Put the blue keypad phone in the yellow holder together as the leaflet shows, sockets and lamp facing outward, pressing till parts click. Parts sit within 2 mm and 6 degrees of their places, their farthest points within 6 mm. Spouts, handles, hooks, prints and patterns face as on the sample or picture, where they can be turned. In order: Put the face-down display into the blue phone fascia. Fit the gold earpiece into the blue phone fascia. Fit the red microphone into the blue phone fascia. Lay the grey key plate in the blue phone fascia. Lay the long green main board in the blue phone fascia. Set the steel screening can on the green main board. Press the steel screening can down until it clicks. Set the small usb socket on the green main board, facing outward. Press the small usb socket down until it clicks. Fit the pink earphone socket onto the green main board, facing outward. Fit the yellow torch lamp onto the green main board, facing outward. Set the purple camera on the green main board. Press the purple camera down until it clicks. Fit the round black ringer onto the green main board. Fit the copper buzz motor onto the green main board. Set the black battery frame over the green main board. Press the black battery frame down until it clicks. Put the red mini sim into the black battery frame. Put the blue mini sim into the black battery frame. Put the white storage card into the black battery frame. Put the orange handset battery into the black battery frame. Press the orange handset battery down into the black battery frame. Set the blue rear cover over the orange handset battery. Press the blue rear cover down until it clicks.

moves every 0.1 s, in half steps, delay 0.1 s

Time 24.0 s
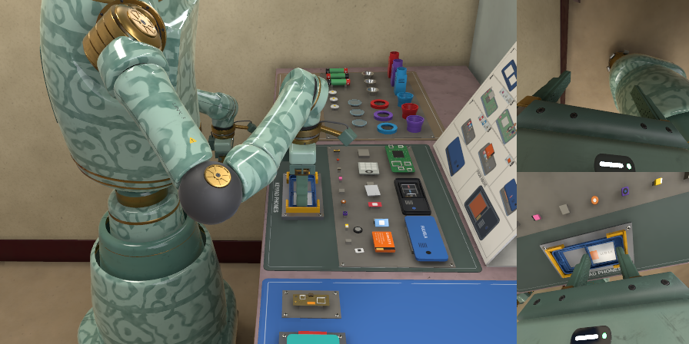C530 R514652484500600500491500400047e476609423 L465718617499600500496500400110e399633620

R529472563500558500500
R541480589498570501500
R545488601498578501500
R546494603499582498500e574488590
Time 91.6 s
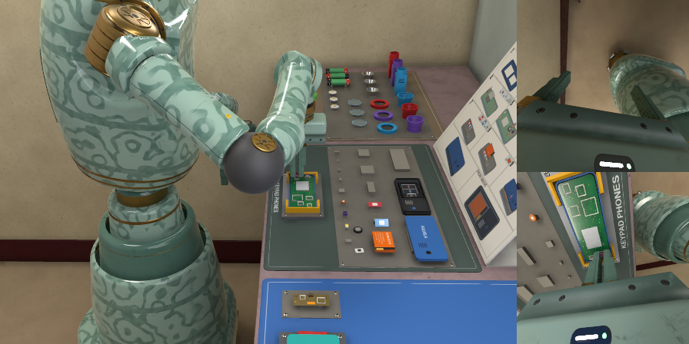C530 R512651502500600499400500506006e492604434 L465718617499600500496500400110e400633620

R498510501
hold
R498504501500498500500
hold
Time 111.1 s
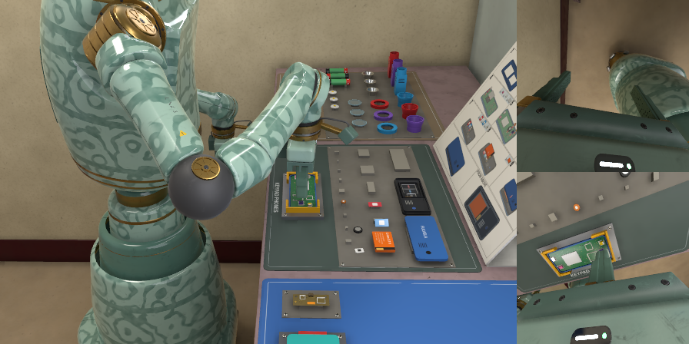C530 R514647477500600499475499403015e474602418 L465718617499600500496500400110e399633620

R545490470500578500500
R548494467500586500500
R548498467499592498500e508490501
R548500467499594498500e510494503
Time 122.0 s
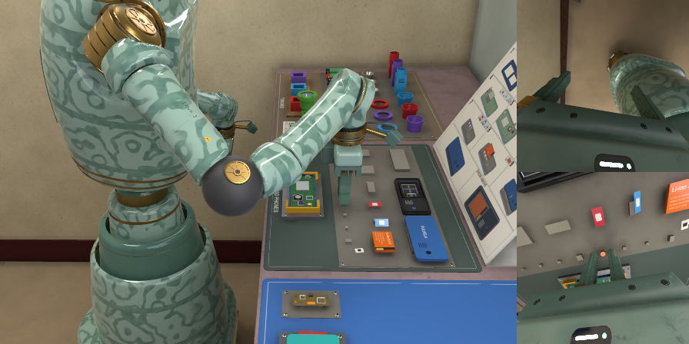C530 R533653480500600499494499400020e483613431 L465718617499600500496500400110e400633620

R500504500
R500502500
hold
hold
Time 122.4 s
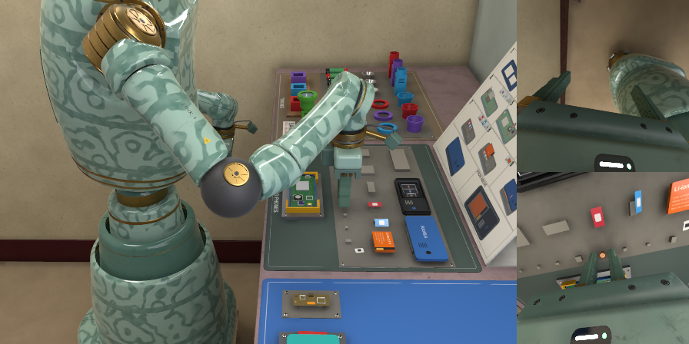C530 R534654480500600499494499400020e482613431 L465718617499600500496500400110e400633620

hold
R498500501500500500489
hold
hold
R500498500500500500497
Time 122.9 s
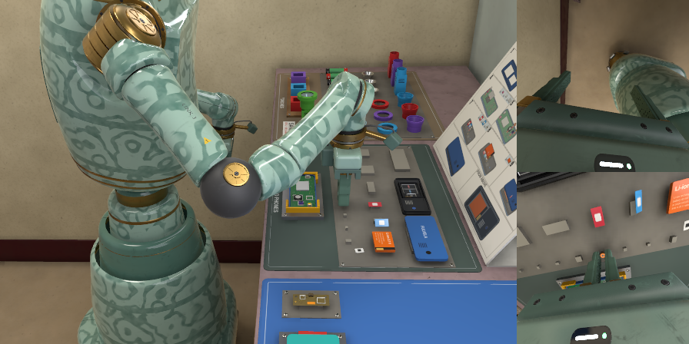C530 R533654480500600499494499400009e482613431 L465718617499600500496500400110e400633620

hold
hold
R500500500
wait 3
R500494500
R497488500
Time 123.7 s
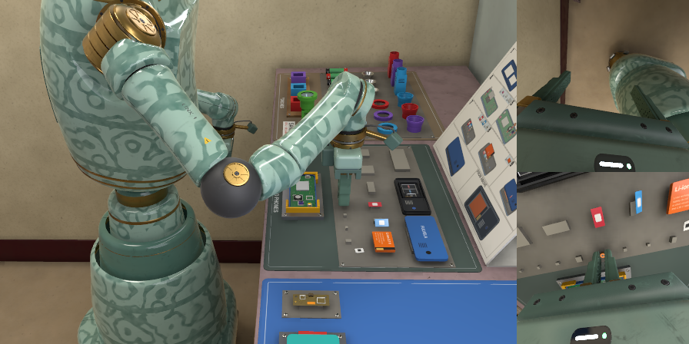C530 R534654480500600499494499400009e482613432 L465718617499600500496500400110e400633620

R493474500
R484464502
R458462506
R431470511
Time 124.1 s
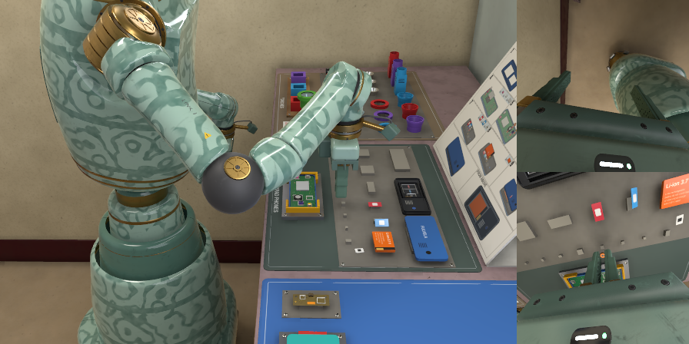C530 R531648481500600499494499400009e483610430 L466718617499600500496500400110e400633620

R428492511
R439514508501498502500
R464526504
R484526502e482524503
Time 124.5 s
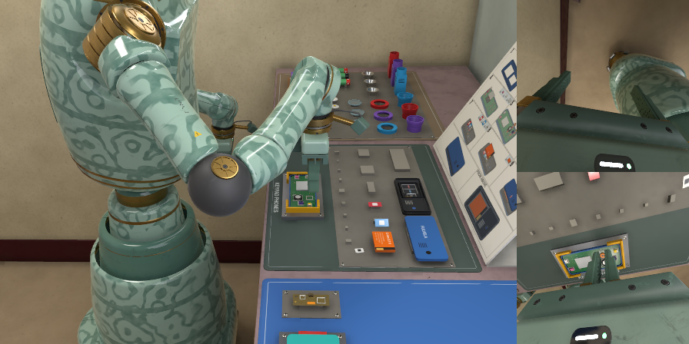C530 R518648483500600499495499400009e479607424 L465718617499600500496500400110e400633620

R496516501
R498506501
hold
hold
R500500500
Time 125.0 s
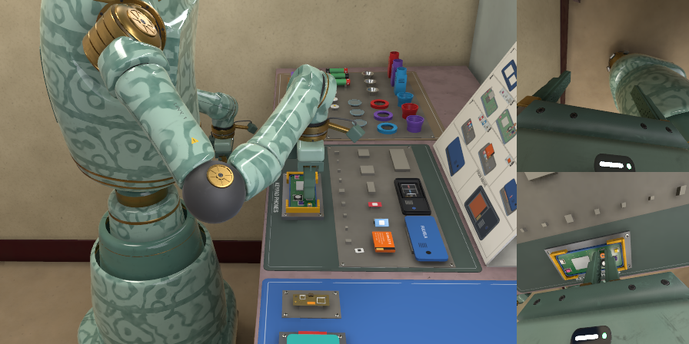C530 R517651483500600499495499400009e477610425 L465718617499600500496500400110e400633620

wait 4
R500502500500502500500
R500504500
R500506500
R500508500
hold
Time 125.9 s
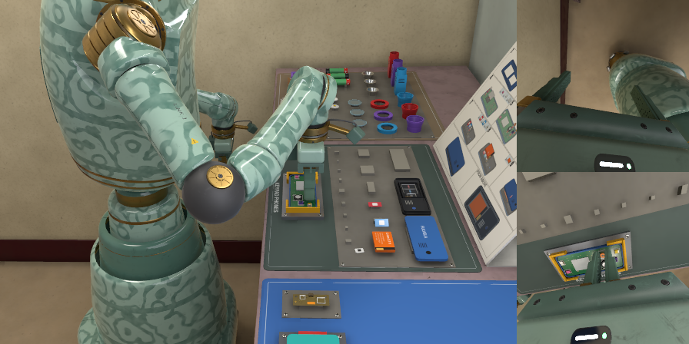C530 R517652483500600499494499400009e476611425 L465718617499600500496500400110e400633620

hold
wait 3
R500500500500500500505
hold
hold
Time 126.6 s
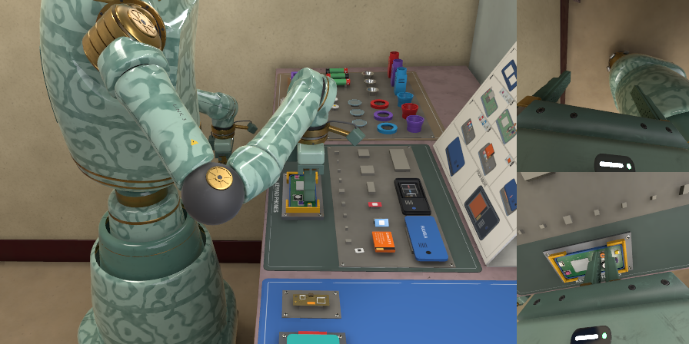C530 R517653483500600499494499400014e476611425 L465718617499600500496500400110e400633620

hold
R500498500
R500494500
R500484503
R498474507
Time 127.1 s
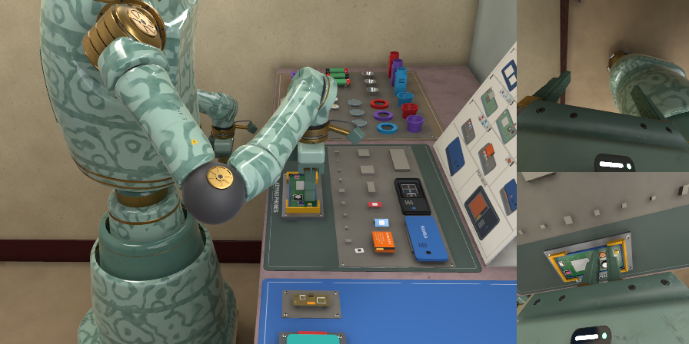C530 R517652483500600499494499400014e476611425 L465718617499600500496500400110e400633620

R493466518
R490464530
R491468534
R493476528
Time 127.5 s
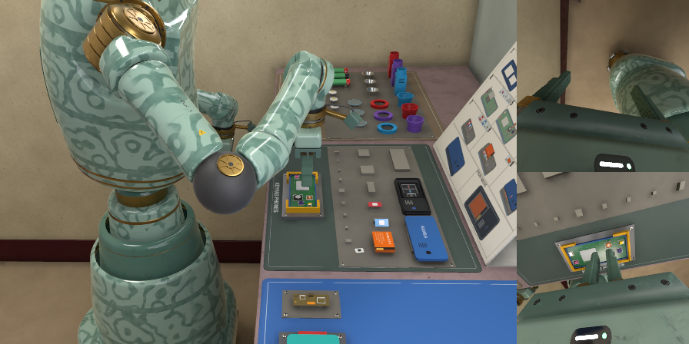C530 R516644488500600499494499400014e483606426 L465718617499600500496500400110e400633620

R496486515
hold
hold
hold
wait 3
